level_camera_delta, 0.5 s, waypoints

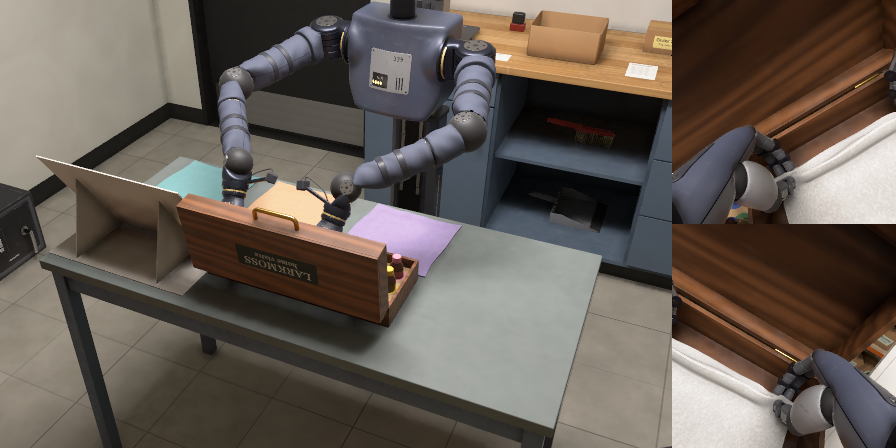R -254 1039 1431, 15 99 -8, -43 -1 -90, 3, tips 15 41 123, 23 59 125, 6 58 124, -10 43 56, -22 42 51. L -78 1040 1349, -15 99 7, 44 0 90, 4, tips 15 -39 123, 23 -58 124, 6 -59 125, -11 -43 56, -22 -42 51. Base. Camera 1885, -1 56 83, 100 1 0

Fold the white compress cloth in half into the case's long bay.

R500501500500500499531t500481502i500512501m500512501r500497509l501497510 L500500500500500501530t499517502i500487501m500487501r500501506l501503508 B500500499
